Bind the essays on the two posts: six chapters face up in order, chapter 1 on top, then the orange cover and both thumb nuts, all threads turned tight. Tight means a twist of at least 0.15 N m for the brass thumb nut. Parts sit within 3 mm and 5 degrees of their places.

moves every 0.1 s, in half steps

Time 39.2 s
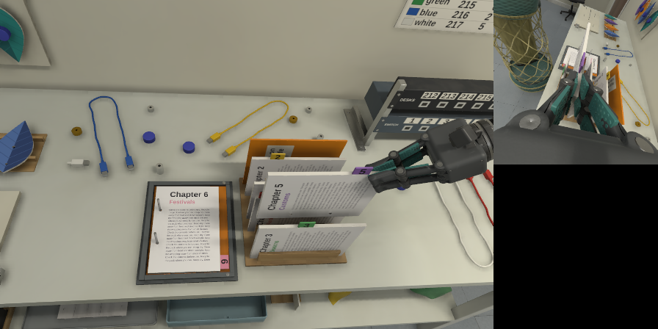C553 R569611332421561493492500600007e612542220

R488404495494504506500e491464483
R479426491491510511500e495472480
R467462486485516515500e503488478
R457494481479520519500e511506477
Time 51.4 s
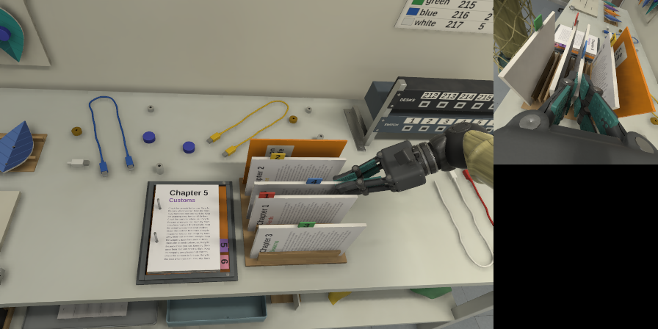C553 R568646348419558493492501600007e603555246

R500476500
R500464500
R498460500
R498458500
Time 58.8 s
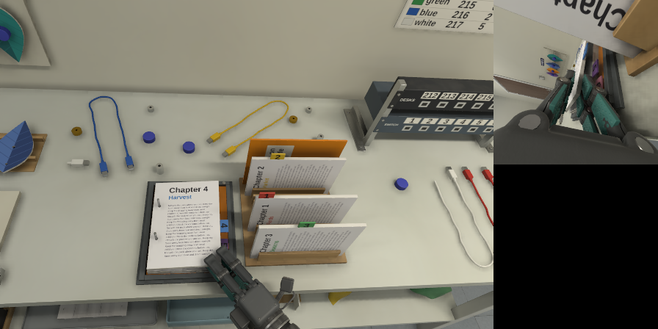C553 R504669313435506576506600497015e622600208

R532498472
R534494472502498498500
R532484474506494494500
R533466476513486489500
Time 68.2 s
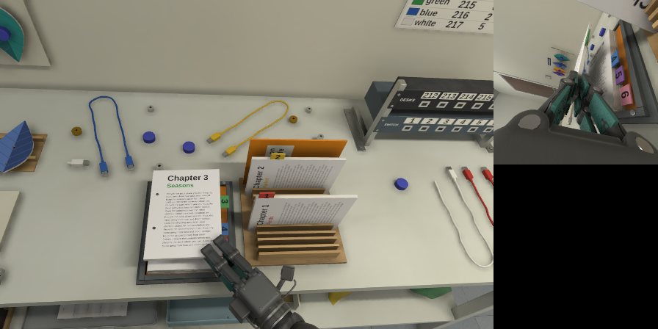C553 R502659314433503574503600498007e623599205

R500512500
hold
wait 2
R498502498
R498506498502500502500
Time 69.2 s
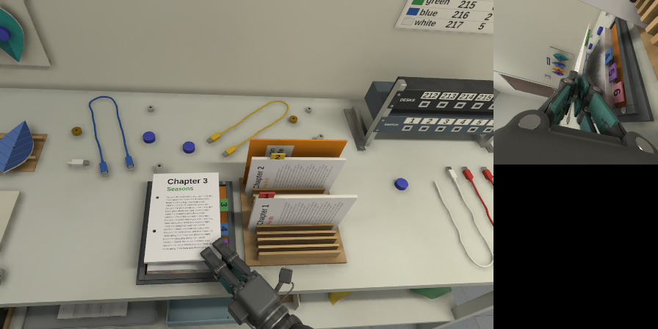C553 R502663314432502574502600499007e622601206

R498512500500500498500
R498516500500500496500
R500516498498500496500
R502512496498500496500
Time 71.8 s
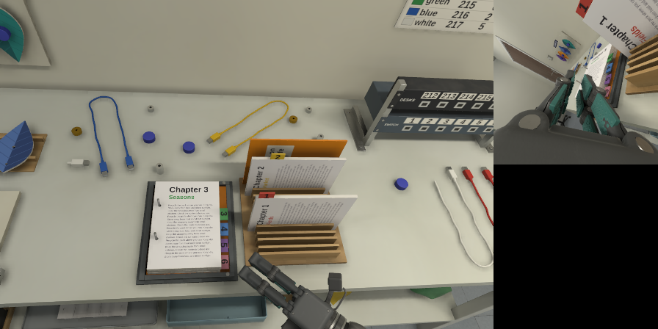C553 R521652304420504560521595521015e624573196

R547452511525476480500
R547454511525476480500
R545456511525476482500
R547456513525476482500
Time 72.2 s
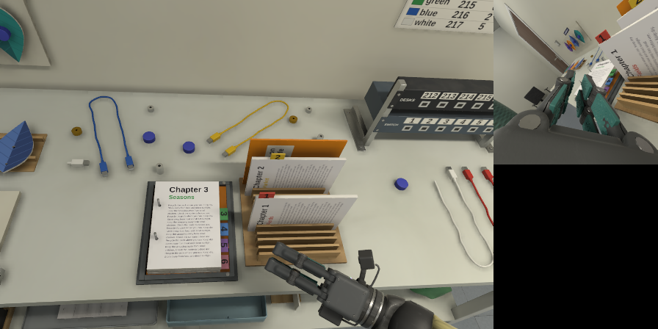C553 R532643306412506547528586542015e622558199

R547458517525476480500
R548460523523476481500
R548464529523476483500
R548468537525476482500
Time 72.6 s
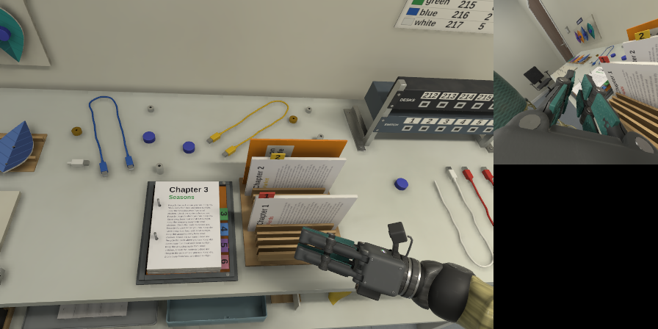C553 R542634310406512532530573561015e618548203

R549474543525476482500
R549480551525478480500e485490547
R550486561525478480500
R552492571525478482500
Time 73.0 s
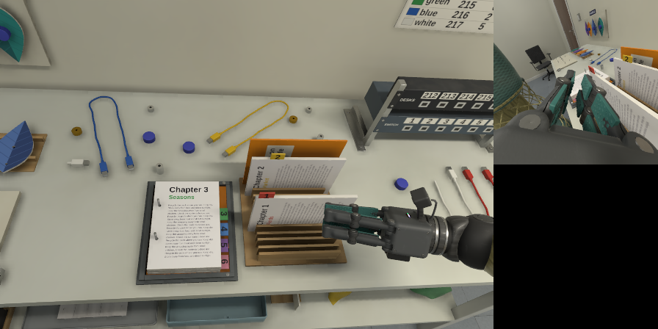C553 R554630320404521519527556578015e615545214

R553498579523478483500
R551502585523478483500
R551502587525478480500
R551504587525478480500e469530584
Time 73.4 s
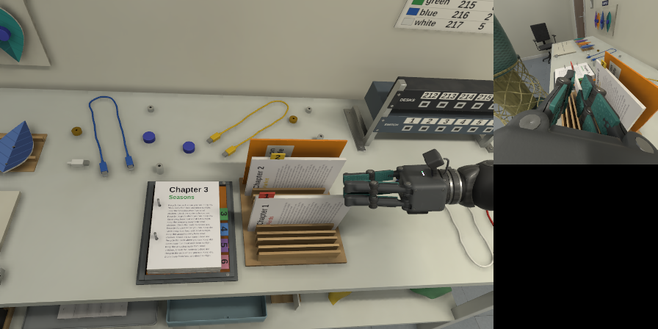C553 R566630338405531507519538591015e609548232

R551502587525478480500
R551504585525478482500
R549504583525478482500
R541508576523480483500
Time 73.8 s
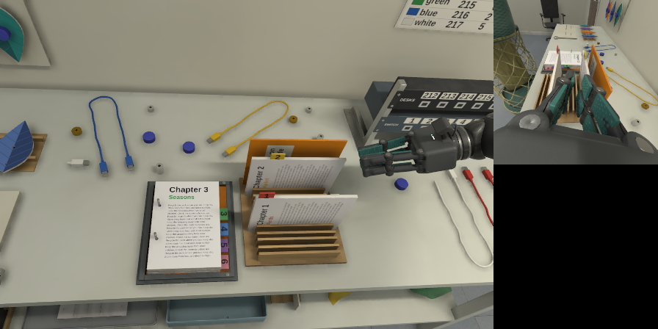C553 R578631356410543498506519598015e601556251

R520520557523480483500
R500532538523480483500
R489532519519484487500
R484524505511490491500
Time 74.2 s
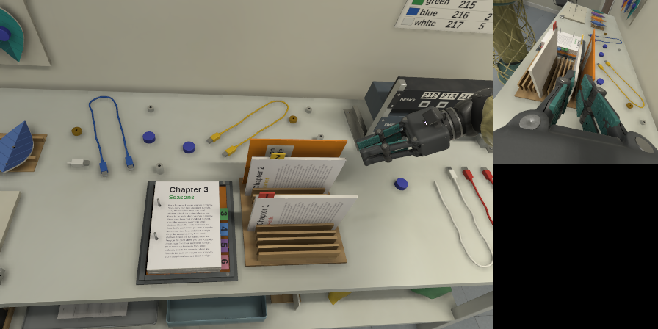C553 R580636365416554493493503600015e594561262

R490512499506496494500
hold
hold
hold
hold
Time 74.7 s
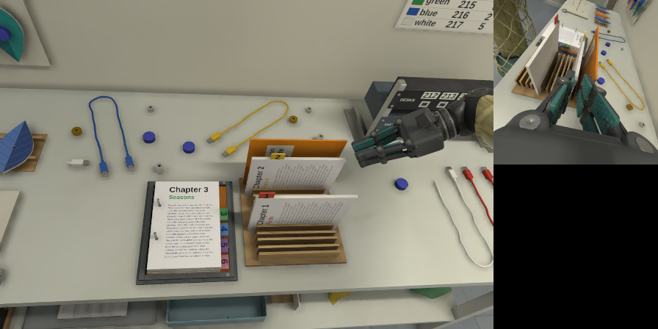C553 R578638365418557493491501600015e594560262

hold
R490504501
R482512499
R474518498
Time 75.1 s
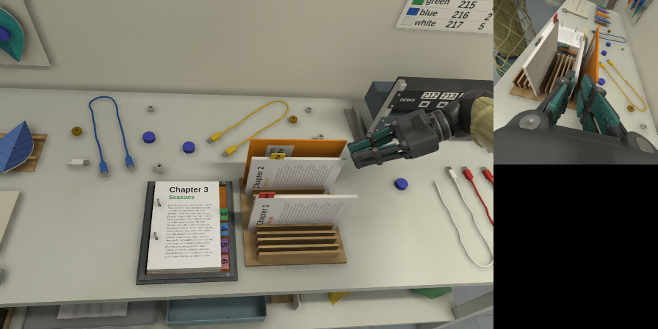C553 R576639365418557493491501600015e594560262

R470520498
R466522498
R466522496e506506496
R472518496e506506496
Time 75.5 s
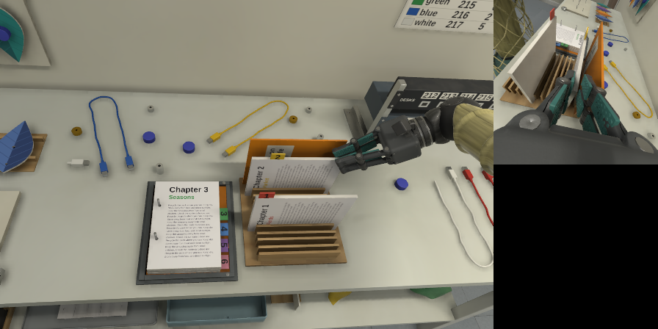C553 R570644364418557492491501600015e594560261

R482514497e502502498
R490506499
R494502500
hold
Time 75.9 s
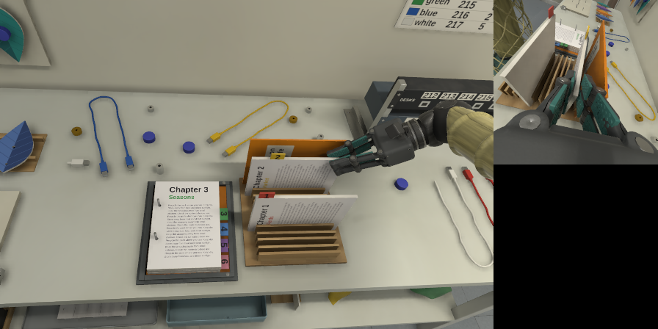C553 R567645364418557493492501600015e594561261

R500500500500500500485
hold
hold
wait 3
R500488500
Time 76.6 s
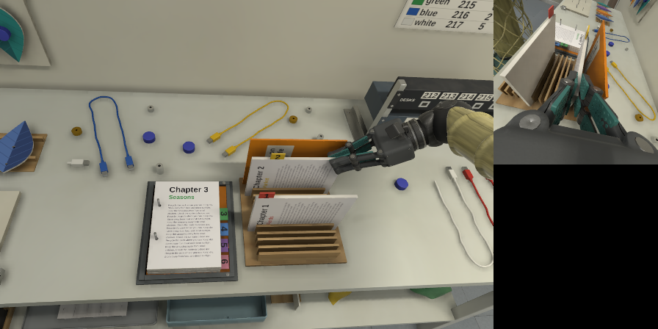C553 R567646364418557493492501600007e594561261

R500476500
R498464500
R498460500500500502500
R500456500
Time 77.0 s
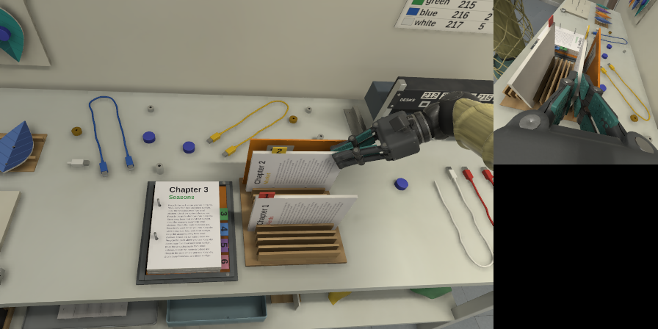C553 R567640364418557493492501600007e594557260

R500454500
R498444500
R498430500
R498412500
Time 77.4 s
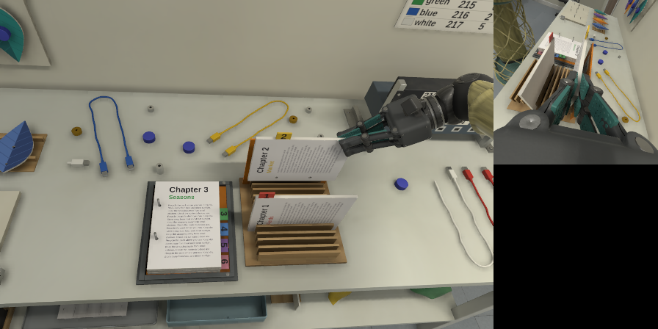C553 R567627364418557493492501600007e593550258

R498398498e497454482
R500390500e495452480
R498392498e493454482
R489404491494504506500
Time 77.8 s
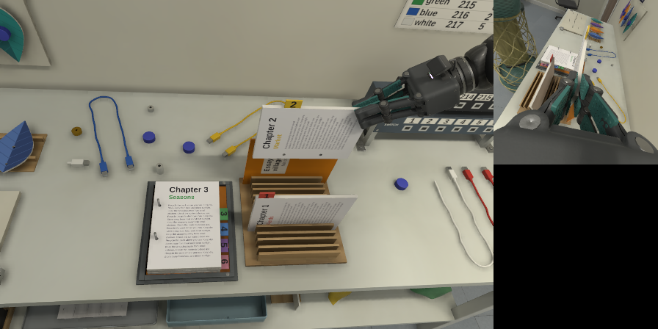C553 R567605364418557493492500600007e592539254

R479424481489510511500
R466460468485516517500
R457494459479520519500
R453514455475522522500
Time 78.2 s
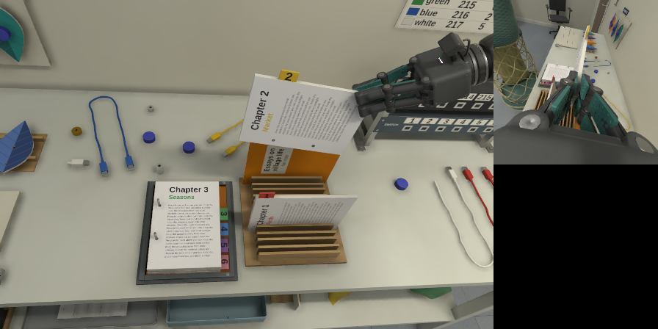C553 R560595358412548496502511599007e594532246

R453516457475522522500
R451518457477522521500
R451518455477522521500e531502450
R453520455475522522500e529504450
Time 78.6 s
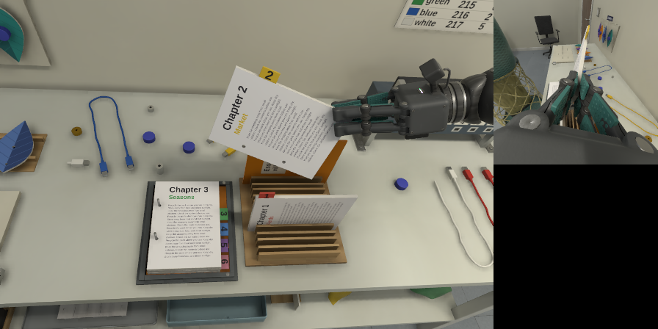C553 R551599350407536504514527595007e600531235

R455520455475522520500e527504452
R453520455475522520500
R451518455475522522500
R451518455477522521500
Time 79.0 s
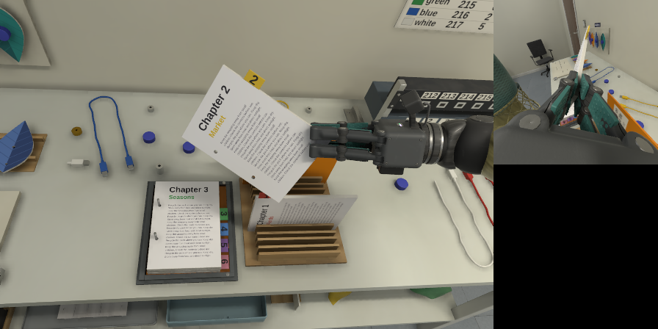C553 R540603339404522516525549583007e605531225

R453520457477522521500
R453520457477522521500
R453520455475522520500
R453520455475520520500
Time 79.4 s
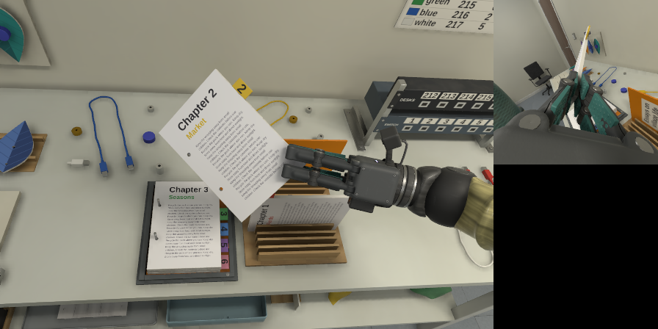C553 R531606331405512528529564571007e610534215

R453520455477520521500
R453518457477522521500
R455518457477522521500e527542452
R455518455477520519500e527550454
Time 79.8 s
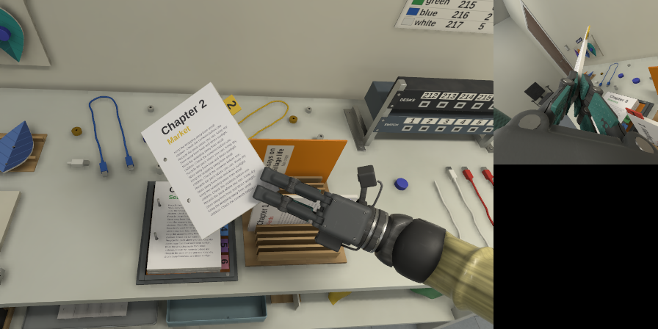C553 R521610321410505542529580552007e615541205

R453522457477520519500e529556454
R455524461477522521500
R458532465477522521500
R462542468477522521500
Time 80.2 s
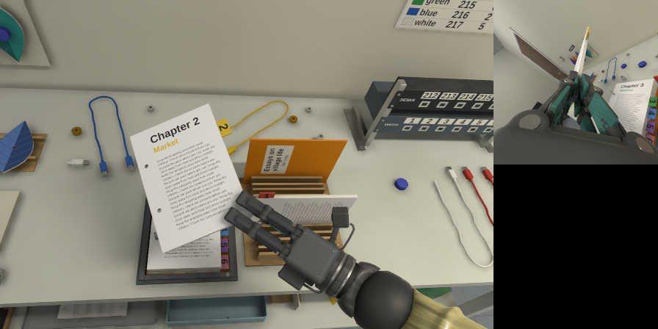C553 R511615312418501557524592533007e621555196

R464554476477522521500
R469574488479522521500e513588513
R476590499479520519500e502568540
R483602515481516515500e497572550
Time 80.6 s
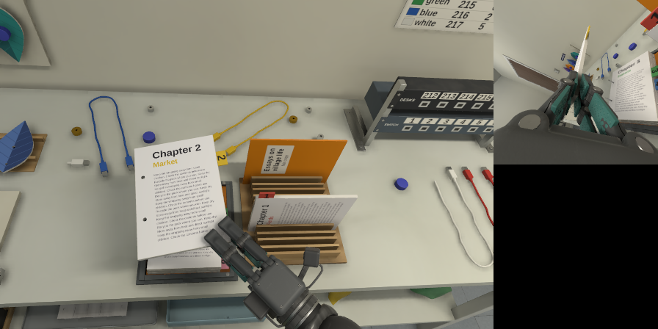C553 R503631308429500571511599511007e624575198

R491604523485514513500
R499594524489512511500
R499584522491510509500
R497564514494506504500
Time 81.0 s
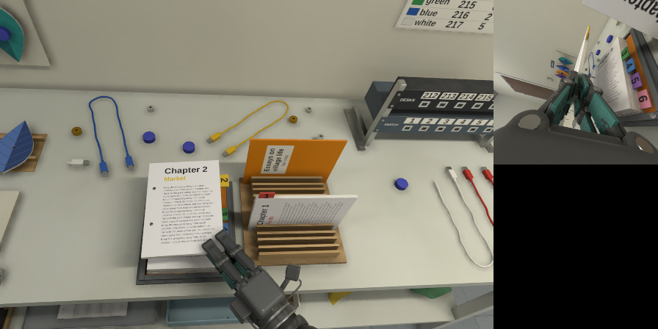C553 R503652313436502577504600500007e623589207

R498546506496504502500
R500534502
R500524502
R500512500
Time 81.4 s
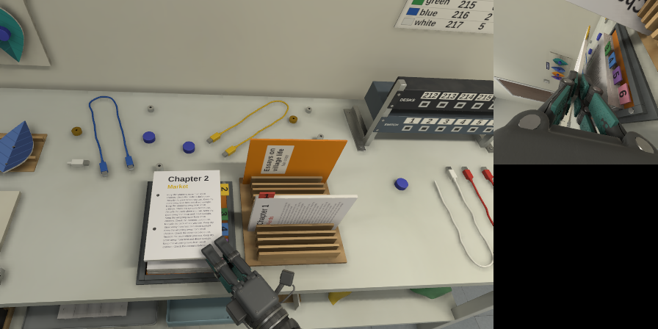C553 R502660314437503578503600498007e622594210

R500502500
hold
hold
R498504502502500502500
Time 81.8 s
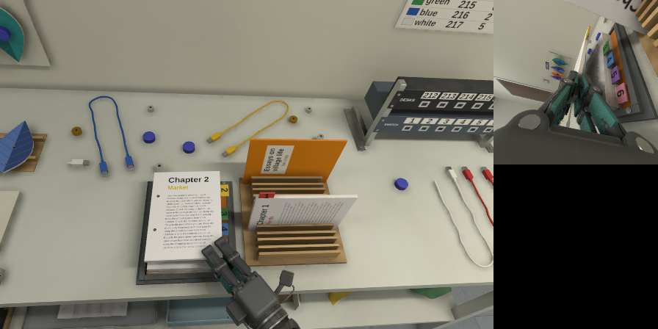C553 R502661314437503578503600498007e622595210

R496508500
R496510500502500502500
R498508500
R498510502
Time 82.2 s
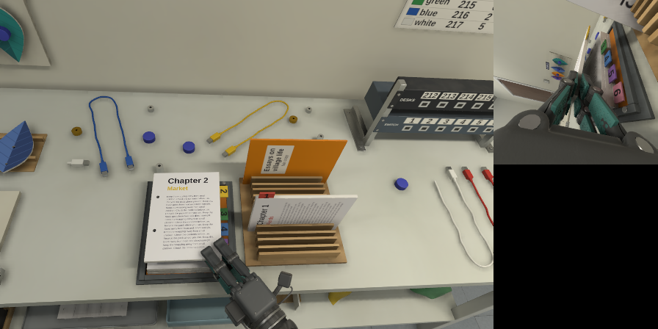C553 R502663315437502578502600499007e622597211

R498510500
R500512500500500496500
R500512498498500492500
R500506498498500494500
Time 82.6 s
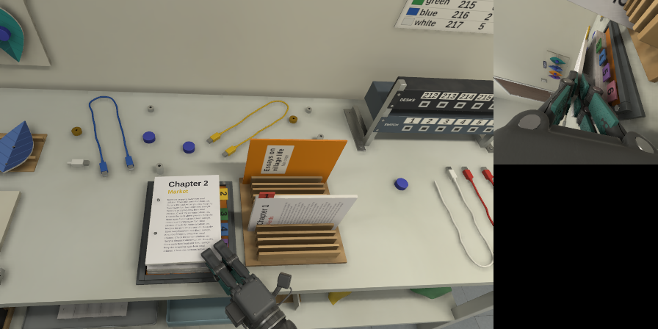C553 R502665314437505578505600498007e621597212

hold
hold
hold
R498500500500500500510
R498500500500500500508
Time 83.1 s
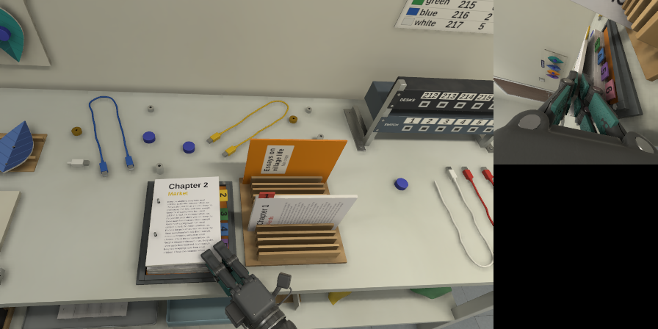C553 R502666314437507577507600497008e621596212

hold
R500498500
hold
hold
hold
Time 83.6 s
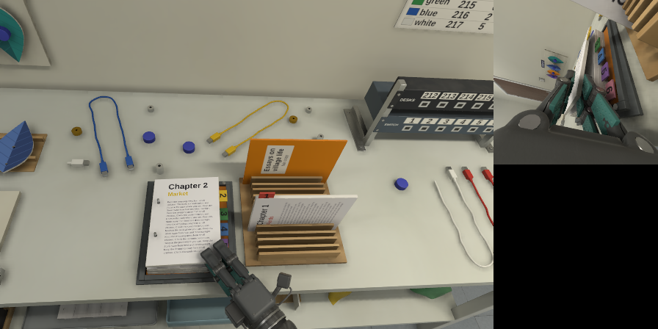C553 R502665314437506577506600497015e621596212

R508500494
R517500487
R527500478
R532498472
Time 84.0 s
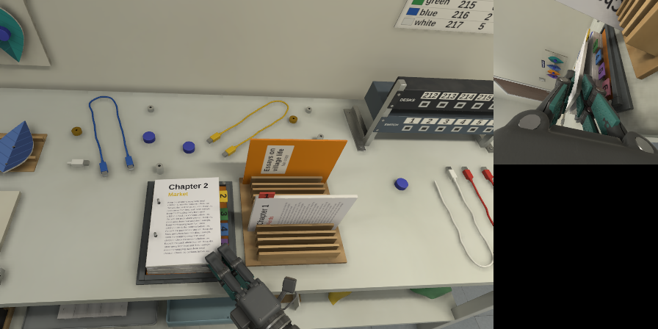C553 R506666312437506578506600497015e623595207

R534494470502498498500
R534486468504496496500
R532470462511488491500
R531452458517480485500
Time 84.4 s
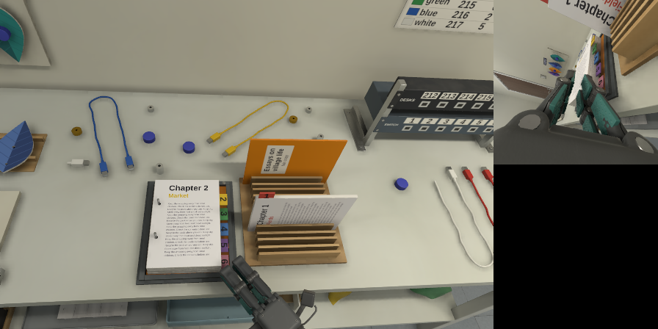C553 R513662304434505575510600502015e625589196

R536446460521476481500
R540446467523476481500
R543450477525476480500
R545454483525474480500
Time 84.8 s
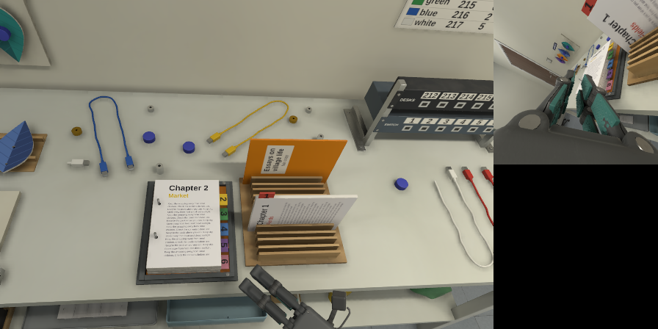C553 R520652297425504566521596518015e625571189

R549456485523474481500
R547456487523474481500
R547456489523474479500
R548458491523474479500
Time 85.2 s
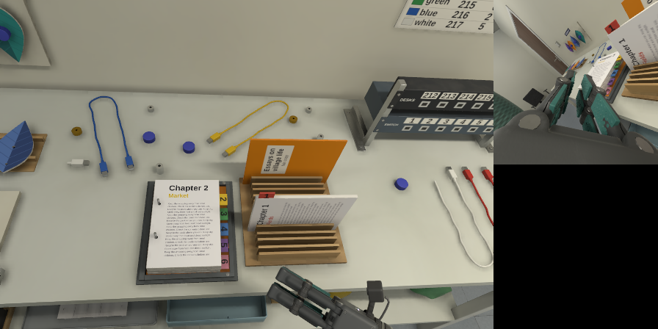C553 R532642293414506550530586541015e622554188

R550460495525474480500
R550464501525474480500
R549468509523476481500
R549470517523476481500
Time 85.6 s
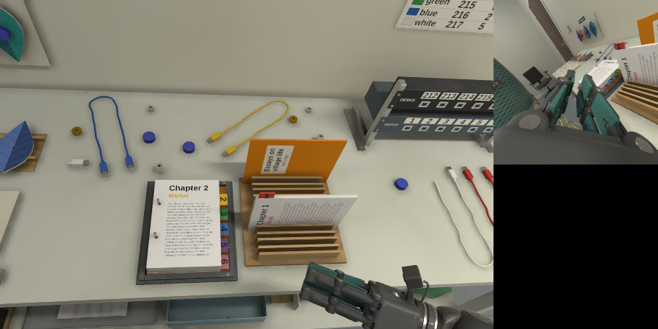C553 R543634293407512535533573561015e619543189

R550474527525474480500
R552480535525474480500
R553486549523476481500
R552490559523476481500
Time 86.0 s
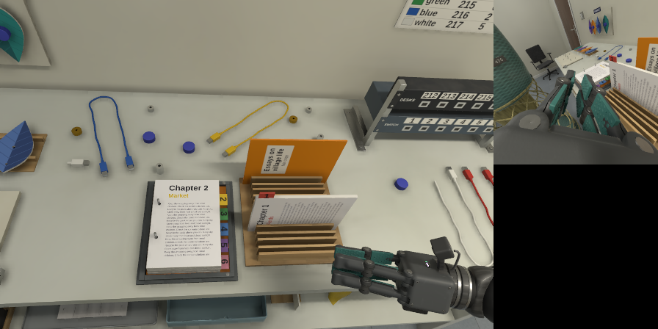C553 R555630300405521521529556578015e616538198

R550496569525476478500
R553500577525476478500e485508579
R553500581523476481500e483512581
R553502581523476481500e481516583
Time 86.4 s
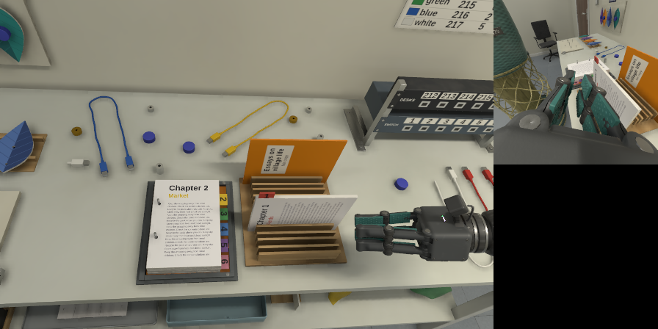C553 R565629313406532510522539589015e612539214

R553502581523478481500
R551502581523478481500
R549502579525476480500
R543508572523478481500
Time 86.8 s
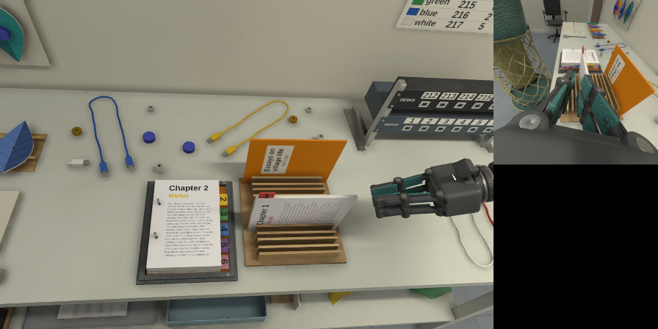C553 R579630332411546498508518598015e607543232

R523520555523478481500
R502530536523478481500
R489532519519482485500
R484524507511490489500
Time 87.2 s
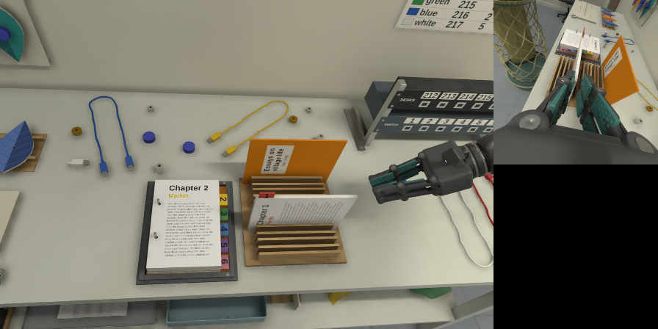C553 R581636341418557493493503600015e603545242

R490512501506496494500
R496504498
hold
hold
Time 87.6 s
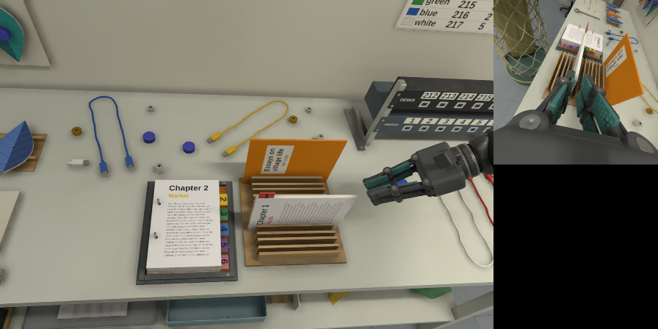C553 R580637341420560493491501600015e603545242

R492504500
R484510499
R474518498e504508500
R468522498
